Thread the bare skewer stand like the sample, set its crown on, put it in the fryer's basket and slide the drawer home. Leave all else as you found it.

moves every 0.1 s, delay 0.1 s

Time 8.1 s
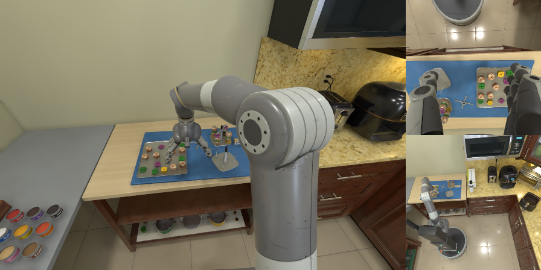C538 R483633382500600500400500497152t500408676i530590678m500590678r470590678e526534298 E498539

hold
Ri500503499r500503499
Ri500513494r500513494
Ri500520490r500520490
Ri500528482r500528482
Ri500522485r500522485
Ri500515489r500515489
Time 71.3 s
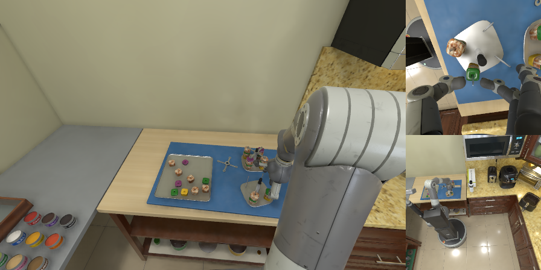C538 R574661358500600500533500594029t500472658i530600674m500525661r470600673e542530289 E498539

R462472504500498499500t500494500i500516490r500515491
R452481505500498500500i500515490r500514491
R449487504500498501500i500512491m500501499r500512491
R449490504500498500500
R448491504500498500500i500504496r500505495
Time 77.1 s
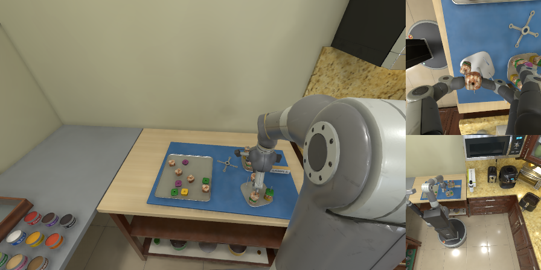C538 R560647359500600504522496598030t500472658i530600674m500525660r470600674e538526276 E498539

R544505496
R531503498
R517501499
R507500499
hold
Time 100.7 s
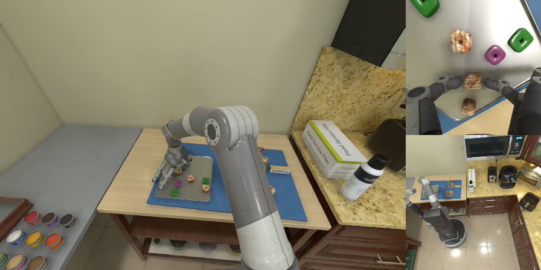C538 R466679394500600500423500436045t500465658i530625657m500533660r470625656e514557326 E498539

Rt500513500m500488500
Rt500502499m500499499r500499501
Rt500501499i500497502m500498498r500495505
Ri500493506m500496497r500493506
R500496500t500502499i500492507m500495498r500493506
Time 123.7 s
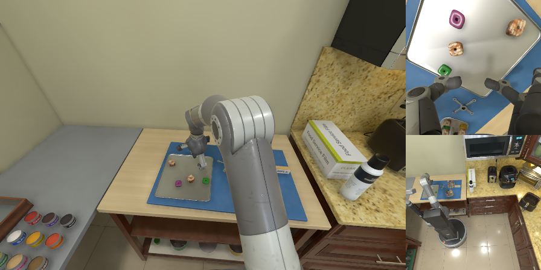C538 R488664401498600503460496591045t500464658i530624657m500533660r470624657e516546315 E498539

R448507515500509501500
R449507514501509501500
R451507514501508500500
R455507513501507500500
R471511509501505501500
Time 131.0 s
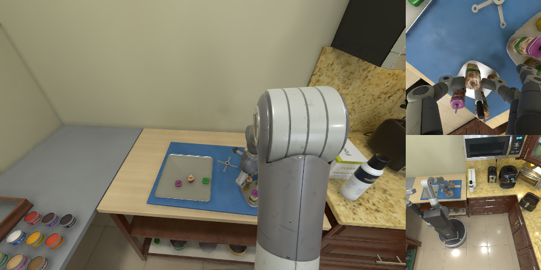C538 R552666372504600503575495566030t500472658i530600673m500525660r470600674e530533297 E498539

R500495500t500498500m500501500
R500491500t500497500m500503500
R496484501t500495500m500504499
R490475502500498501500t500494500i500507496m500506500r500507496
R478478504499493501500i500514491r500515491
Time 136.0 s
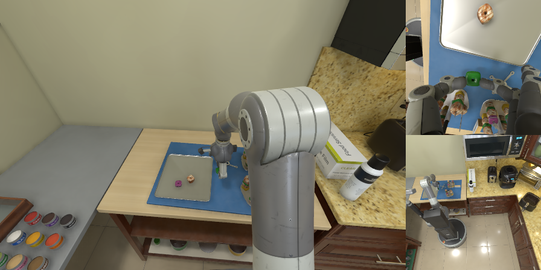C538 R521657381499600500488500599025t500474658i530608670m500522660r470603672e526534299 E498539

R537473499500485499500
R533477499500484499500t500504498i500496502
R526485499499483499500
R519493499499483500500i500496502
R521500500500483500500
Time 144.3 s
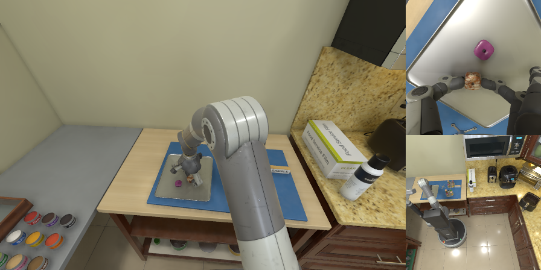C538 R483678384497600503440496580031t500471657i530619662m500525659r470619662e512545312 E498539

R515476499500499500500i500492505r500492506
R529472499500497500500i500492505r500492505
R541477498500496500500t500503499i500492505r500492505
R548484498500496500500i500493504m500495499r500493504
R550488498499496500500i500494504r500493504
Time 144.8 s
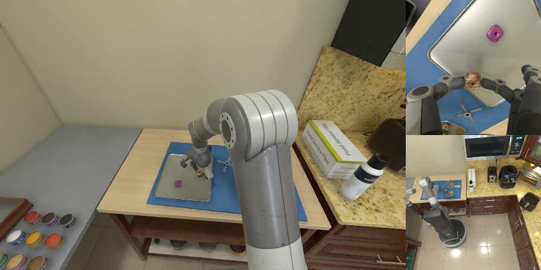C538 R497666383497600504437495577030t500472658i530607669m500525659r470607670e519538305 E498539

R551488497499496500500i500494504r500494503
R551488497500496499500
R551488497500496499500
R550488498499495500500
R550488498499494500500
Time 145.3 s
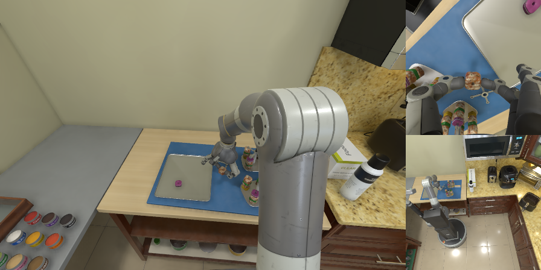C538 R528659381496600503430495571030t500472658i530600674m500525660r470600673e533533298 E498539

R550488498500495499500
R550488497500496499500
R550487497500496500500
R551488498500496500500
R550488498500496499500
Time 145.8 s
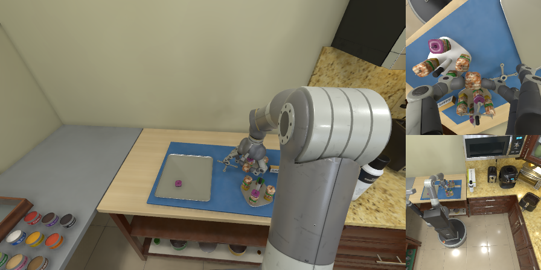C538 R552653380496600503424495565030t500472658i530600674m500525660r470600673e539532295 E498539

R546489498499496499500
R534492498
R522495499500499500500
R510497500
R503499500500499499500
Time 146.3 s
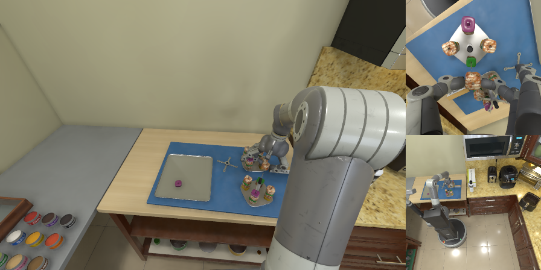C538 R572648379496600503421495561030t500472658i530600674m500525660r470600673e545532295 E498539

hold
hold
R497505497
R495510495
R496514496
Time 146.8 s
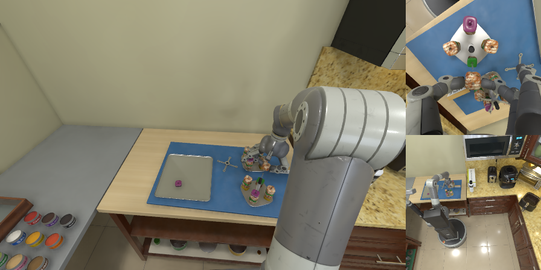C538 R571651378497600503420496560030t500472658i530600674m500525660r470600673e545532295 E498539

R498515497
R499514498
R500512500
R500516500
R500522500
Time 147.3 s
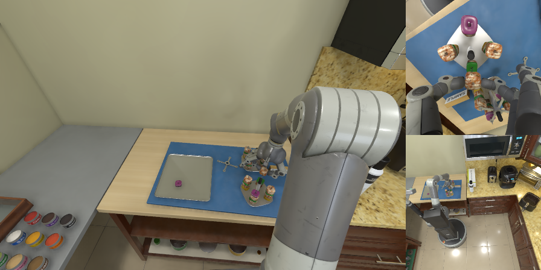C538 R570658377497600503420496560030t500472658i530600674m500525660r470600673e545533297 E498539

R500525500
R500524500
R500518500
R500511500
R500505500
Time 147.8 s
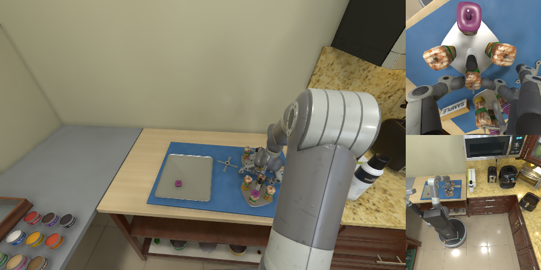C538 R570669377497600502420496560030t500472658i530600674m500525660r470600673e547537303 E498539

hold
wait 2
R500499500t500502499m500498499
R500497500t500500499m500499500
R500494500t500498500m500502500
R499489500t500497500m500503500
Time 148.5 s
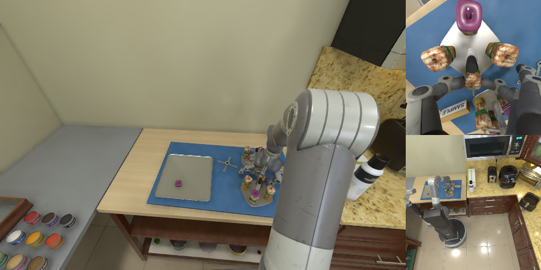C538 R570670377497600503420496560030t500472658i530600674m500525660r470600673e547537304 E498539

R498477500t500496501m500504500
R494466500500501500500t500494501i500507496m500505500r500507496
R481463499500504500500t500496500i500515490r500514491
R467468499499508500500i500516490m500503500r500516490
R457479500499511500500i500516489r500514491
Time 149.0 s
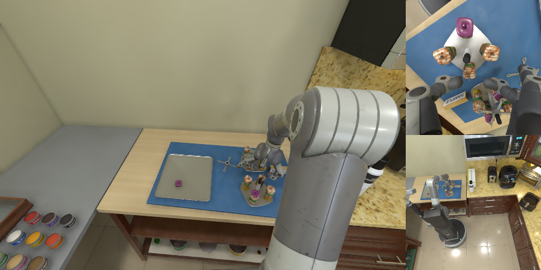C538 R564654377497600503423495563042t500466658i530609669m500531660r470609669e542532294 E498539

R451488501499512500500i500512491r500510493
R449492500499512500500i500507494r500508494
R448492500499511500500r500505495
R449492499499510500500i500503497
R450492500499509500500i500504496r500501499
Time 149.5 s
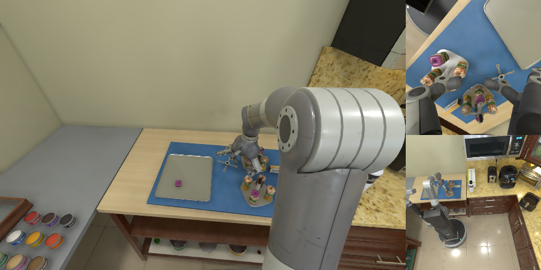C538 R540648377498600503437497578043t500465658i530622660m500532660r470624658e536530290 E498539

R454493500499510500500r500505496
R458496500500513500500r500505496
R459505500500514500500i500505496
R458515500499512500500
R456521500499510501500i500503497e481507515
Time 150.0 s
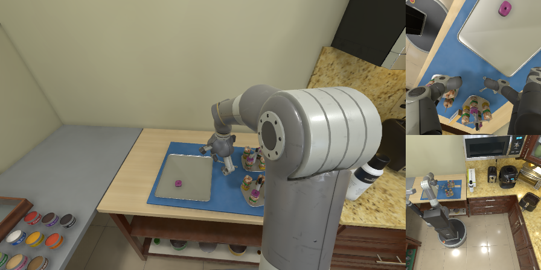C538 R515646377499600502456498590043t500465658i530622659m500532660r470625657e529530290 E498539

R454522500500509501500
R453521499500510500500
R454522500500511500500
R454523500500512500500
R453522500500512501500
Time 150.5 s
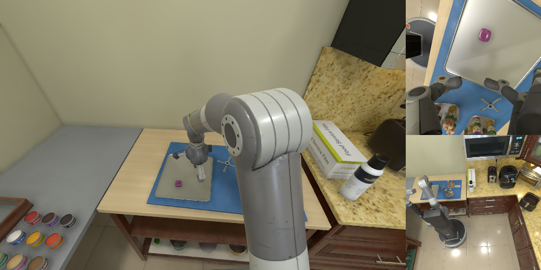C538 R490658377500600500475500597043t500465658i530625657m500532660r470623658e518536299 E498539

R455521499500511501500
R460521500500510500500
R474519500500506500500
R489516500
R498509500501500501500
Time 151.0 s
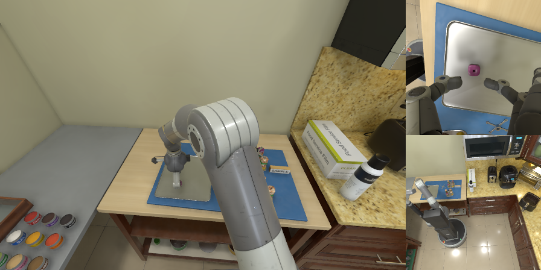C538 R468670377501600499494501600043t500465658i530625657m500532660r470623658e506544307 E498539

hold
hold
hold
R501503500
R501507500
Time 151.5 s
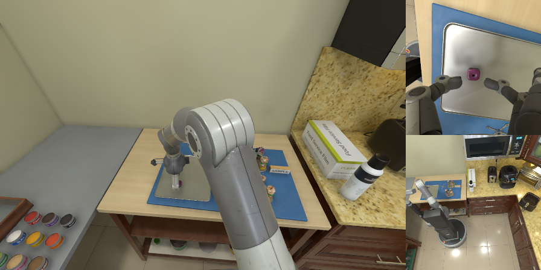C538 R467673377500600500494500600043t500465658i530625657m500532660r470623658e505544308 E498539

R501512500
R501514501
R501512500
R500508500
hold
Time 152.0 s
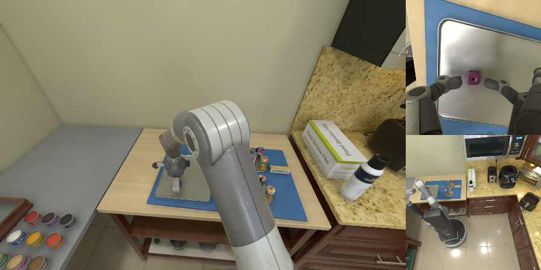C538 R468679377500600500494500600043t500465658i530625657m500532660r470623658e503547310 E498539

hold
hold
hold
Rt500506500m500495500
Rt500513500m500488500
Rt500513500m500488500
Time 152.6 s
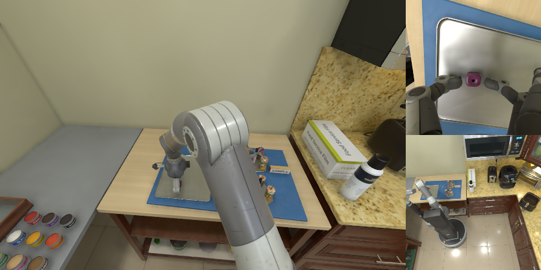C538 R468679378500600500494500600039t500467658i530625657m500530660r470623658e503547311 E498539

Rt500504500m500497499
Rt500500499i500497503m500498498r500499500
Rt500500498i500493506m500496497r500495504
Ri500493506r500493506
R500499500t500502499i500492506m500496499r500494504
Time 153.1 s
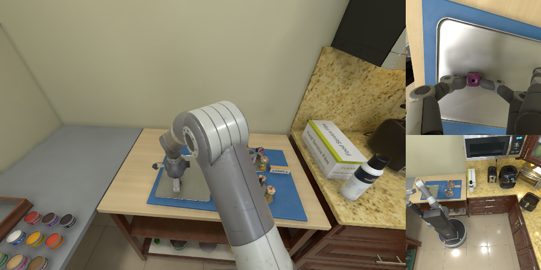C538 R468679378500600500494500600025t500474657i530621660m500523659r470618663e503547310 E498539

R500496500i500492506m500496499r500496503
R501488500t500503499i500492506
R505479500i500492505m500496499r500494504
R520475500500496500500i500492505r500496503
R537476501500491500500t500503499i500493504
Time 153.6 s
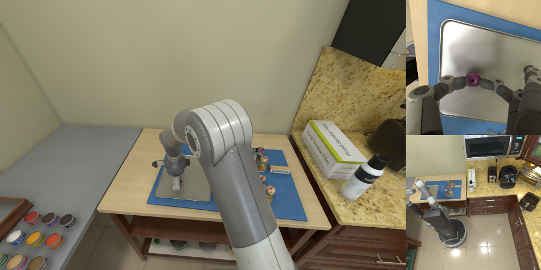C538 R469673378500600500493500600024t500474657i530609669m500522660r470610668e507543307 E498539

R548481501499489500500i500492504r500498501
R552486501499488500500m500495498r500501499
R553489501500487500500
R554489501500487500500i500498501r500498501
R554489501499489499500
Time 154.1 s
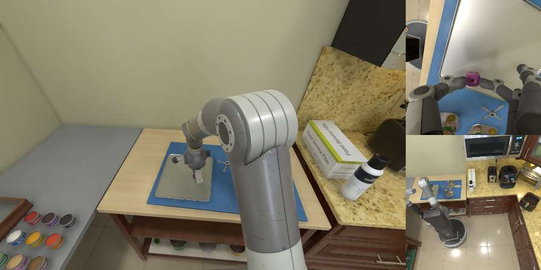C538 R493665378499600500473499596024t500474658i530601673m500522660r470609669e519537302 E498539

R552490501499491499500
R546491501500489499500r500497502
R542492501500486500500
R544491501500486500500
R549490501500487499500
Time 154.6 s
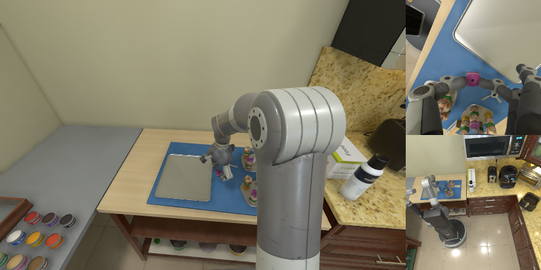C538 R520659378499600500452499588024t500474658i530600673m500522660r470605672e530533298 E498539

R552489500500489499500
R553489501500490500500
R553490501499489500500
R553490501499488499500
R552490501500488499500
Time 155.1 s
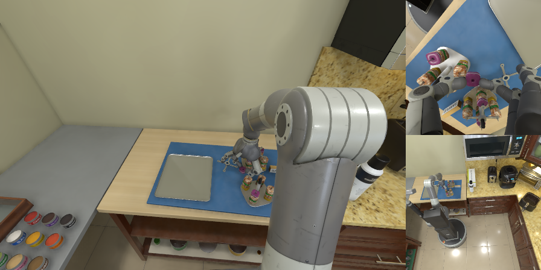C538 R548653378499600500433499575024t500474658i530600673m500522660r470605672e539532295 E498539

R549490501500488499500
R537492501500491500500
R523495501500495500500
R511498500500497499500
R503499500
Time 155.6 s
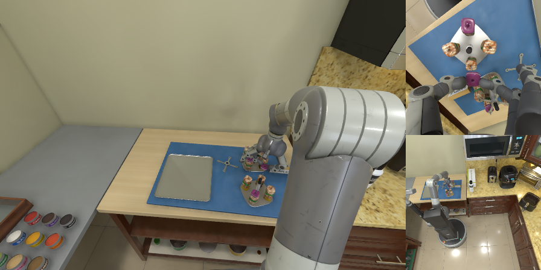C538 R571649379499600500420500561024t500474658i530600673m500522660r470605672e545533296 E498539

hold
hold
R497506497
R495512495
R496515496
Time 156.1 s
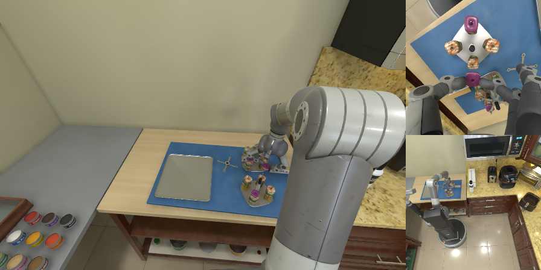C538 R571650378500600500420500560024t500474658i530600673m500522660r470605672e545533296 E498539

R498515498
R499514499
R500513500
R500515500
R500518500
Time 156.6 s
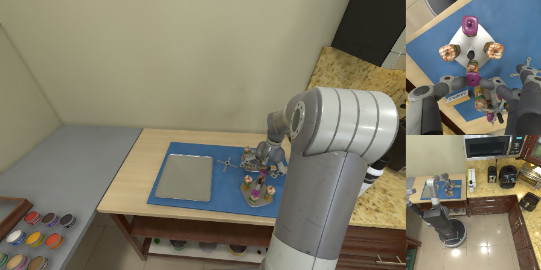C538 R570658377500600499420500560024t500474658i530600673m500522660r470605672e546535299 E498539

R500516500
R500511500
R500505500
hold
hold
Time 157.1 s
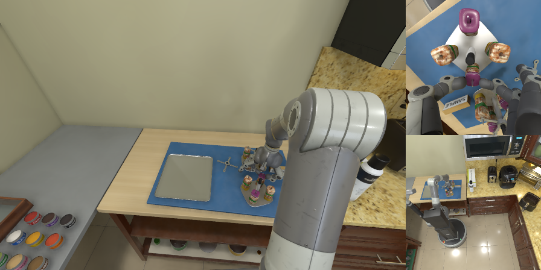C538 R570664377500600500420500560024t500474658i530600673m500522660r470605672e547536302 E498539

R500499500m500496498
R500498500t500501500m500499500
R500495500t500499500m500501500
R499490501t500497500m500502500
R497479503t500496500m500504500
R493470507500502500500t500493500i500506497m500508500r500505497
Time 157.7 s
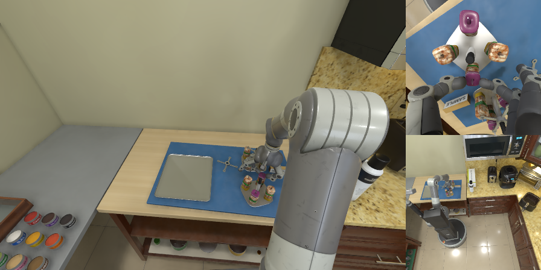C538 R570661377500600500420500560026t500473658i530600673m500523660r470605672e546535299 E498539

R482470516500506500500t500495500i500514492r500512492
R472476526500510500500i500516490r500512491
R466482532500511500500i500515490r500510492
R466485531500511500500i500512491r500509493
R472494525500513500500i500509493r500508493
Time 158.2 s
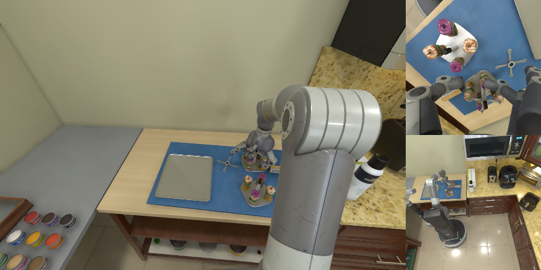C538 R557647390500600500430500571039t500467658i530617663m500530660r470617663e541536303 E498539

R479505520500515500500r500506495
R480520520500513501500
R477531522500511501500
R475536523501510500500i500501499
R475537523501510500500
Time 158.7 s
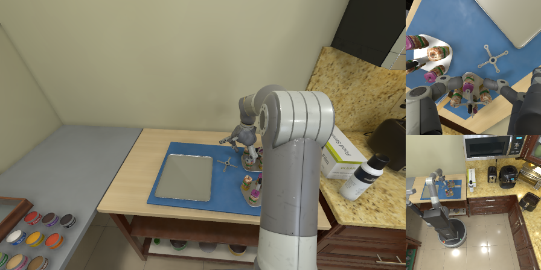C538 R545654401500600499448501585039t500467658i530624658m500530660r470624657e537542313 E498539

R476536522501511500500
R479534520501511500500
R486527512501507500500e489516516
R494518505e493509508
R500509501
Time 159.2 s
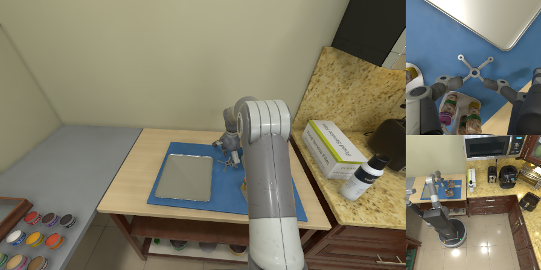C538 R534672411500600499465501594039t500467658i530624657m500530660r470624657e531553326 E498539

hold
hold
hold
R500506500
R501512500
